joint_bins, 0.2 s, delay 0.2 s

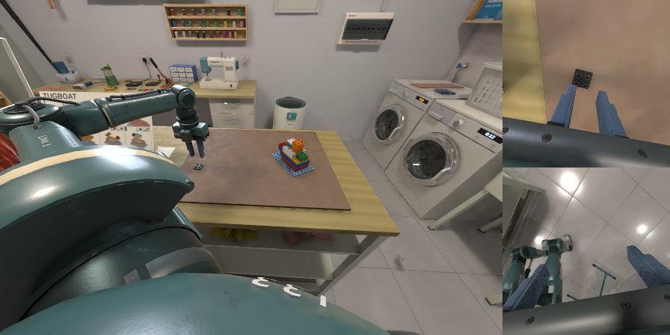R joints 29 104 -9 120 -69 101 -153, 301 -413 230, 0 0 -100, 0 -100 0, 110. L joints 84 101 -87 98 91 -87 30, 308 572 79, -1 -1 -100, 54 -84 0, 30. Torso joints 405. Base. Head 45 41. Camera 88 59 461, 53 53 -66, 71 -71 0

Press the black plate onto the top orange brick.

127 128 129 128 128 128 128 255 128 128 128 128 128 128 128 69 128 128 128 128 128 128
